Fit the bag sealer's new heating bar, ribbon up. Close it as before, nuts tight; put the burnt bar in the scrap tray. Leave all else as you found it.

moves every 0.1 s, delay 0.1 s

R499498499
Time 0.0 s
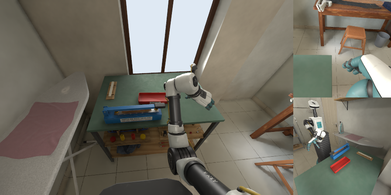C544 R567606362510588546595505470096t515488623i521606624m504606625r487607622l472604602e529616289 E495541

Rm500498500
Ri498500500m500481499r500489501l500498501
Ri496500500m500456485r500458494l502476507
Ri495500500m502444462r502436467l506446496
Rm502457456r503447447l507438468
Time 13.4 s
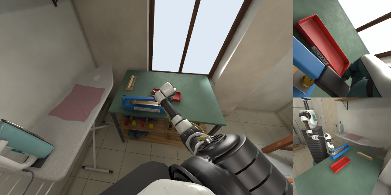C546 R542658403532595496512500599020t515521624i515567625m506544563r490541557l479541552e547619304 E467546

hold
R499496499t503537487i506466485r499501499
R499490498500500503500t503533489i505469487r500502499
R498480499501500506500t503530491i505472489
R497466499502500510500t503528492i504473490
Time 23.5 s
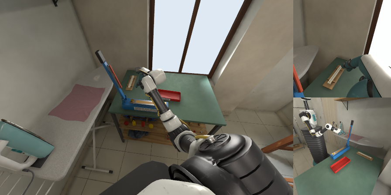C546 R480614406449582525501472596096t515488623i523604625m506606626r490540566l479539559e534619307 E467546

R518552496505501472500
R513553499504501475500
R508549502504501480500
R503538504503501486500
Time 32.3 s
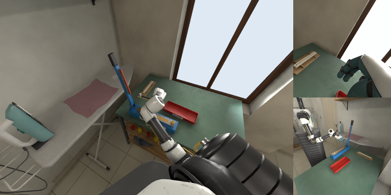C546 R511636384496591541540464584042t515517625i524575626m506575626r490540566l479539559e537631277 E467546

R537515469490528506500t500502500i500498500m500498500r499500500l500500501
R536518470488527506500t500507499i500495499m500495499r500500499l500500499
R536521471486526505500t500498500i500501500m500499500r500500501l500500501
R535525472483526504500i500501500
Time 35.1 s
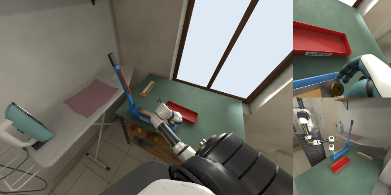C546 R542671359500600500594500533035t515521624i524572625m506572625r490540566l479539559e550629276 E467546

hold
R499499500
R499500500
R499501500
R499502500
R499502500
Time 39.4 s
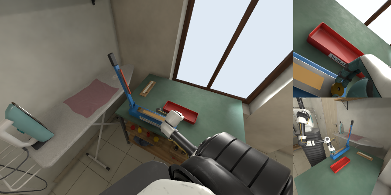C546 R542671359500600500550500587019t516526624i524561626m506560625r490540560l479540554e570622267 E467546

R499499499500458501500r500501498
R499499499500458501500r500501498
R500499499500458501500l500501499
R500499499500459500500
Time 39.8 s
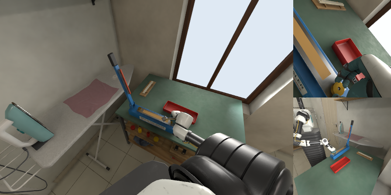C546 R542671359500600500497500600018t516527624i524562626m506560625r490541557l479541552e589607270 E467546

R500499499500459500500t501520494r499502499
R500499499499461500500
R500499499499463500500
R501499499499468500500
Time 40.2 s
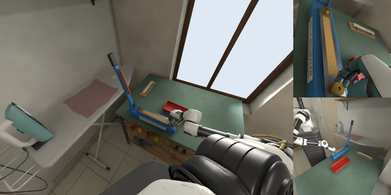C546 R541671358500600500446500584018t515528624i525562626m506561625r490543556l478542551e600590280 E467546

R501499498500471500500
R501499498500474499500
R502500499500474499500i497484494
R502500499499474499500
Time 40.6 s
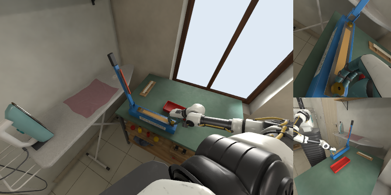C546 R541671358500600501417499556018t515528624i525562626m506561625r490543556l478542551e601579291 E467546

R502499498499472499500
R502499498499468499500
R502499499499464499500
R501499498499460500500
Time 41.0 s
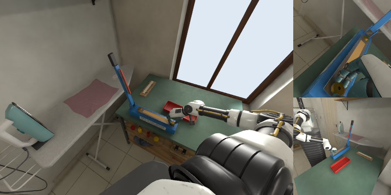C546 R542671359500600501403500523018t515528624i525562626m506561625r490543556l478542551e599580296 E467546

R501499498499458500500
R502499498499458500500
R502499499499458499500
R502499499499458498500
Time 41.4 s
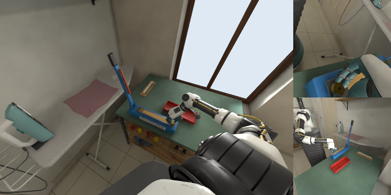C546 R541671358499600501404499471018t515528624i525562626m506561625r490543556l478542551e589595298 E467546

R502499499499460498500
R502499499499464499500
R502499499499474499500
R502499500500486499500
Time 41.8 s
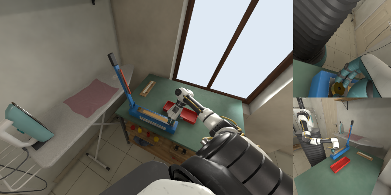C546 R541671358499600500431499428018t515528624i525562626m506561625r490543556l478542551e575606304 E467546

R502499500500495498500
hold
hold
R501499500500502499500t501515496i497488496m500493497
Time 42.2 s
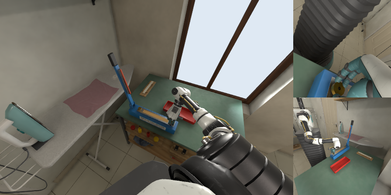C546 R541671358499600500441500419018t515528624i525562626m506561625r490543556l478542551e570608305 E467546

R501499500500506499500t500505499i499496499m500497499
R501498500500514499500t500499500i500501500m500501500
R501499500500523499500t500497500i501503500m500503500
R501499500500535499500t501495500i500505500m500504500
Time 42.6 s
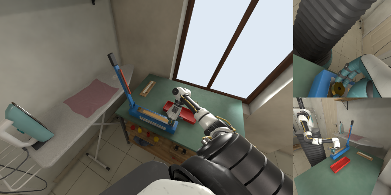C546 R541671358500600500435500424020t514527624i524563626m506563625r490543556l478542551e573607305 E467546

R500499500500546500500t501494500i499508499m500507499r500498504l501498502
R500498500500551500500t501498500m500506499r500499504l501497503
R499498499500552500500t500501500i499503499r500498507l500499504
R499497499500549500500m500501500r500500504l500499503
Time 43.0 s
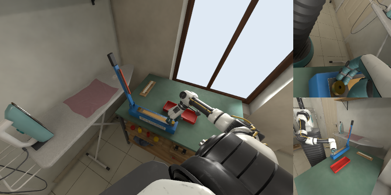C546 R541671358501600500406501467033t515522624i524570625m506569625r490541559l479540553e587596299 E467546

R499498499500544501500i500499500r500500504
R499498499500540501500r500500502l500500502
R499499500500534501500r500500502l501500502
R498498500500529500500r500500502
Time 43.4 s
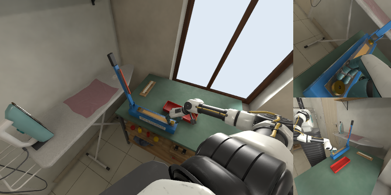C546 R542671358501600500403501525032t515524624i524570625m506571625r490541563l478539556e598580296 E467546

R498499500500527500500l501500502
R498499499500526500500r500499501
R498498499501528500500r500499501l500500502
R498498500501530500500
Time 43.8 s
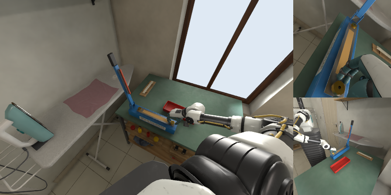C546 R541671358500600499419501558031t515524624i524570625m506571625r490541565l479539558e601580291 E467546

R499498500501533500500
R499499500500539500500
R499499500500547500500
R498499501501554500500
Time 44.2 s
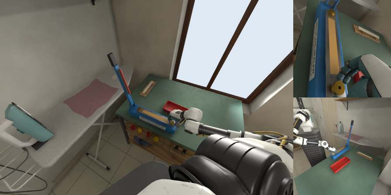C546 R541671358500600499450501587031t515524624i524570625m506571625r490540566l479539560e599591280 E467546

R498498501501557499500
R498498501500559499500
R499499500500560499500
R499500500500560500500
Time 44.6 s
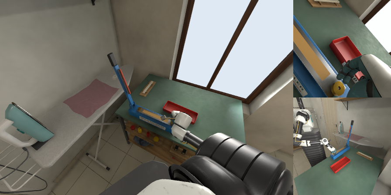C546 R541671359499600500520500598031t515524624i524570625m506571625r490540566l479539560e581614267 E467546

R498500500500559500500
R498499501499554499500
R498499501499547499500
R499498500499531499500
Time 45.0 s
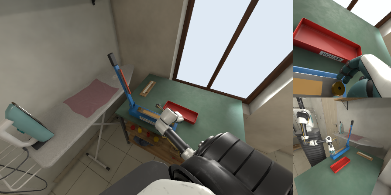C546 R542671359499600501582500557031t515524624i524570625m506571625r490540566l479539560e556628271 E467546

hold
hold
hold
hold
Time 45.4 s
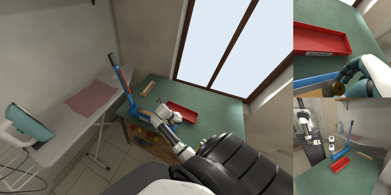C546 R542671358500600500595500532031t515524624i524570625m506571625r490540566l479539560e550629276 E467546

R499499500500500500500t500504500i500496500m500496500
hold
Rt500504500i500496500
Rt500504500i500496500m500496500
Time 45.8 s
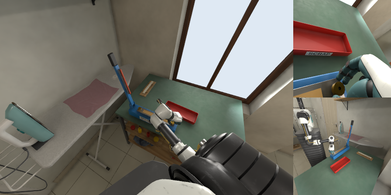C546 R542671358500600500595500532026t515526624i524567625m506568625r490540566l479539560e549629276 E467546

Rt500499500i500496500
Ri500496500m500496500
Ri500501500m500496501
R499499500m500496500
Rt501505499i499497499m500499499
Rt501511498i499493499m500497498r500500497l500500498
R499499500500497500500t501508498i499495499m500498498l501500497
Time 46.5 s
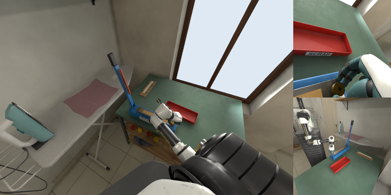C546 R542671359500600500595500532023t515526624i524565625m506563625r490540566l479539560e549629276 E467546

R499499500500489500500t501509498i500495499m500497498r500500497
R499499500500477500500t501510498i499494498m500496498r500500497l501501497
R499498500500464500500r500500497
R499498500500454500500t501511498m500495499l500500498
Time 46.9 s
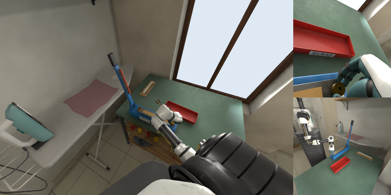C546 R542671359500600500590500544020t515528624i524563625m506563624r490540563l479539556e552629274 E467546

R499499500500449500500r500500497l500500498
R499499499501448500500t501512497i499493499l500500498
R499499499500448500500t501514496i499492498m500495498r500501497l500501498
R499499499500448500500t501516496m500494498l500501498
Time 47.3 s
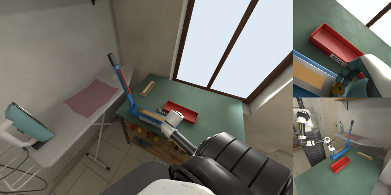C546 R542671359500600500546500589020t515528624i523563625m506562625r490540559l479540554e571622267 E467546

R499499500500448500500t500516495i499490497m500494497r500501498
R499499500500448501500r500501498
R499499500499450501500l500501499
R500499500499452501500
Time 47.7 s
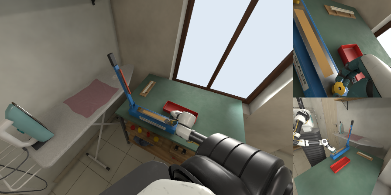C546 R541671359500600500480500598019t515529624i524563626m506562625r490541557l478541552e593602272 E467546

R500499500500459500500r499502499
R500499500500465500500
R500499500500470500500
R500499500500473500500
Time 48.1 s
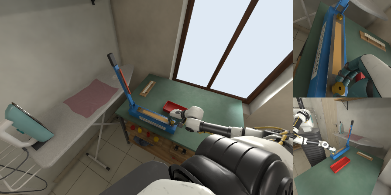C546 R541671358500600500430500571019t515529624i524563626m506563625r490543556l478542551e601584285 E467546

R500499500500474499500t501513496i498491497m500494498
R500499500500474499500t501514496i498490497
R500499500499472499500
R500499500499468500500
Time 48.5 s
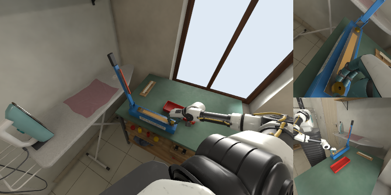C546 R541671359500600500410500543019t515529624i524564626m506563625r489543556l478542551e600578294 E467546

R500499500499463500500
R499499499500458500500
R499499499500453500500
R499499499500450500500
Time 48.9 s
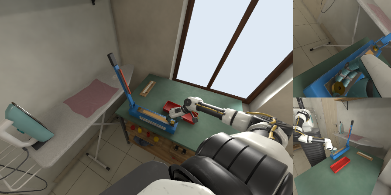C546 R541671359500600500400500499019t516529624i524564626m506563625r489543556l478542551e595587297 E467546

R499499500499448499500
R499499500499451499500
R499499499499457498500
R500499499499469499500
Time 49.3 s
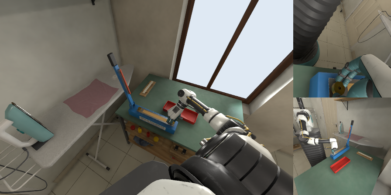C546 R541671359499600500421500439019t516529624i524564626m506563625r489543556l478542551e579603302 E467546

R500499499500484499500
hold
hold
Rt499514496
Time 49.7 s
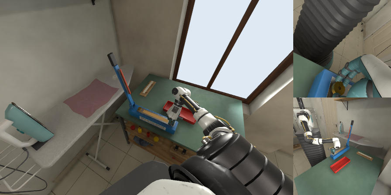C546 R541671358499600500441500420019t516529624i524564626m506563625r489543556l478542551e571607305 E467546

R499499500500502499500t500507498i499495498m500497499
R499498500500505499500t501500500i500501500m500501500
R500498500500513499500t501498500i500503500m500502500
R500499500500522500500t500496500i500504500m500504500
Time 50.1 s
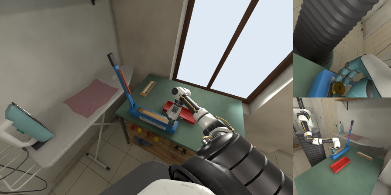C546 R541671358500600500439500421020t515528624i524565626m506563625r489543556l478542551e571607305 E467546

R500499499500535500500t500496500i500504500m500504500
R500499499500546500500
R499498498500551500500t500499500i500502500m500502500r500498504l501498502
R499498498500551501500m500501500r500499504l500499503
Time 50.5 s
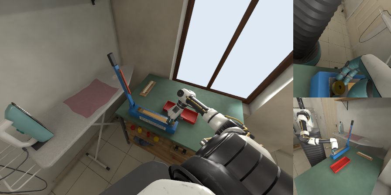C546 R542671358501600500412501452029t515525624i524569626m506568625r489543556l478542551e583600300 E467546

R498498499501548501500i499500500m500501500r500498507l501498506
R499498500501543500500l500500504
R499498500501539500500r500500504
R499499499500534500500t500499501r500500502l500500502
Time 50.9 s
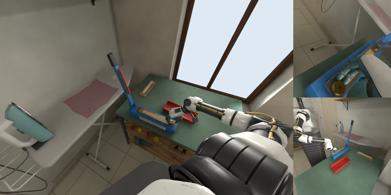C546 R541671359501600500401501513030t515524624i524570626m506569625r490541562l478540556e597584296 E467546

R498499499500529501500r500500502
R497499499500527501500
R498498499501526500500r500500502l501500501
R498498499501528500500
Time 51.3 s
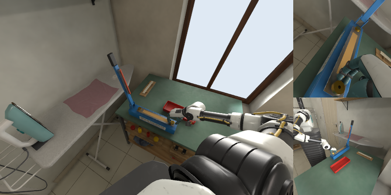C546 R542671359500600499414500551031t515523625i523570626m506569625r490541565l478540558e601578293 E467546

R498498500501529500500r500499501l501500501
R499499500500532500500l500499501
R499498500500539500500
R499498500500547500500
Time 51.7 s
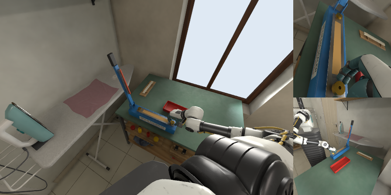C546 R541671358500600499439500579031t515523625i523570626m506569625r490540566l479539559e600587283 E467546

R499498501501554500500
R498499501501558499500
R498499501500560499500
R498499500500560499500
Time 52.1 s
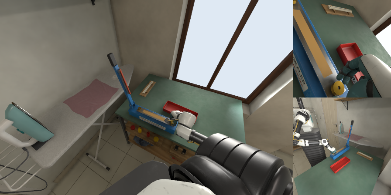C546 R541671359499600500500500600031t515523625i523570626m506569625r490540566l478539560e588608269 E467546

R499499500499559499500
R498500500499559499500
R498499501499554499500
R498499500500548499500
